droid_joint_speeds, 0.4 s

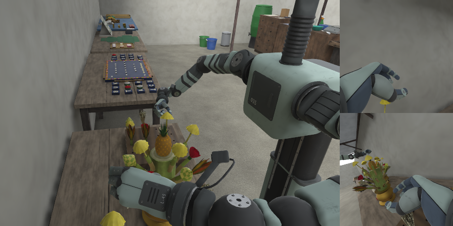R joints 31 77 98 66 -42 -81 -24, 352 -385 942, -32 90 -30, 93 36 11, 16, tips 13 19 104, 13 60 105, 6 36 62, -8 34 55. L joints 125 67 42 85 -15 -28 -32, 610 291 1214, 27 -82 -50, -87 2 -50, 16, tips 13 -19 104, 13 -59 105, 6 -36 62, -9 -33 55. Torso joints 798. Base. Camera 626 618 1513, -24 -85 -47, -96 26 3

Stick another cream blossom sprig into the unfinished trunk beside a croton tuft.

[-0.41, -0.07, -0.07, -0.36, -0.08, 0.63, -0.27, 0.79, 0.000, 0.000, 0.000, 0.000, 0.000, 0.000, 0.000, 0.000, 0.000, 0.000, 0.000, 0.000, -0.01, -0.01, 0.00, -0.02, -0.01, 0.00, 0.01, 0.80, 0.000, 0.000, 0.000, 0.000, 0.000, 0.000, 0.000, 0.000, 0.000, 0.000, 0.000, 0.000, 0.000, 0.000, 0.000, 0.000]
